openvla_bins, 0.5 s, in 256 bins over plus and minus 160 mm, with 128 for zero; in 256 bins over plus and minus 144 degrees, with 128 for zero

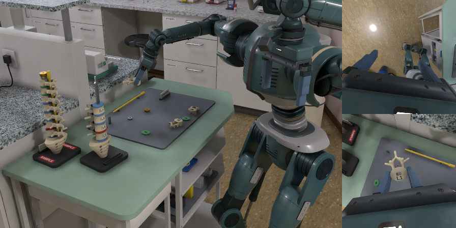R -152 -154 1786, -46 81 37, -6 -44 90, 43. L 265 -53 954, 2 90 44, -46 -38 80, 110. Base. Camera 1639, -2 -90 -44

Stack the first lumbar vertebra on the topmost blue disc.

90 110 27 128 139 133 91 128 128 128 128 128 128 255 128 128 128
